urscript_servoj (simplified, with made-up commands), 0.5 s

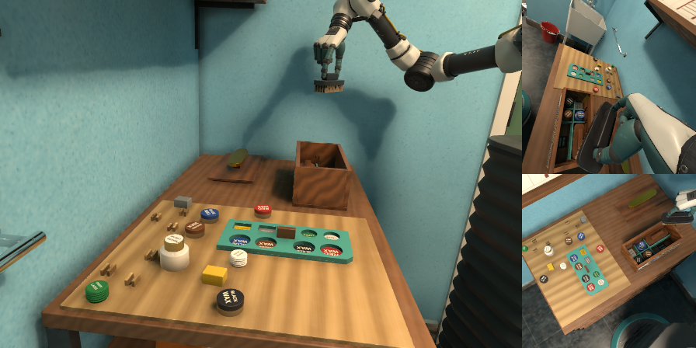R joints 41 65 96 93 -102 -29, 445 -451 347, 0 0 -100, 67 74 0, 50, tips 15 3 124, 15 93 125, 6 45 63, -10 43 56, -22 42 51. Torso joints 385. Base. Camera 770 632 395, -11 -94 -32, -99 10 5
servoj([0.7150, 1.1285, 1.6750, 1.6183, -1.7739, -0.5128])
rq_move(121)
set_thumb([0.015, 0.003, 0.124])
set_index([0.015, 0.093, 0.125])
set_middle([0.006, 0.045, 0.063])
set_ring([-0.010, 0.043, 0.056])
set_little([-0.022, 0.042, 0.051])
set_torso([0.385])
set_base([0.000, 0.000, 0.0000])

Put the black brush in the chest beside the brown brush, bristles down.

servoj([0.6925, 1.0702, 1.5905, 1.7080, -1.9027, -0.8566])
rq_move(161)
set_thumb([0.016, 0.022, 0.124])
set_index([0.016, 0.074, 0.126])
set_ring([-0.011, 0.042, 0.057])
set_base([0.000, 0.000, -0.0002])
